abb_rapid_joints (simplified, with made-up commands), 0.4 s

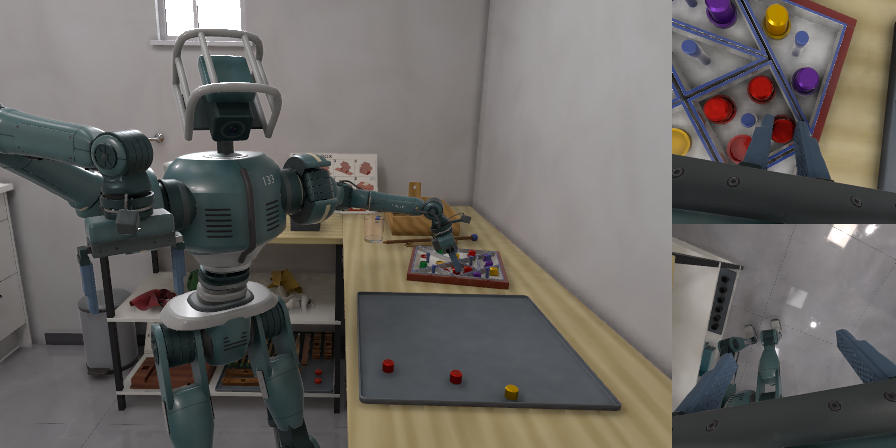R joints -21 128 34 112 -55 83 -141, 382 -291 291, 0 0 -100, 0 -100 0, 110. L joints 111 138 -109 92 -108 61 7, 115 733 46, 28 32 -91, 75 -66 0, 24. Torso joints 440. Base. Camera 1091 -431 583, -79 55 -26, 57 82 1
T_ROB_R: MoveAbsJ [-21.3,128.4,34.0,112.4,-54.5,83.0,-141.4], v10, fine, tool0;
T_ROB_R: g_MoveTo 110.0;
T_ROB_L: MoveAbsJ [110.7,137.8,-108.9,92.4,-108.5,61.2,7.1], v10, fine, tool0;
T_ROB_L: g_MoveTo 23.8;
Set_torso [439.8];
Set_base [0.0,0.0,0.0];

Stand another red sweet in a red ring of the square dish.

T_ROB_L: MoveAbsJ [111.0,137.8,-109.6,92.1,-108.7,60.6,7.1], v10, fine, tool0;
T_ROB_L: g_MoveTo 22.7;
Set_base [-0.2,0.1,0.0];
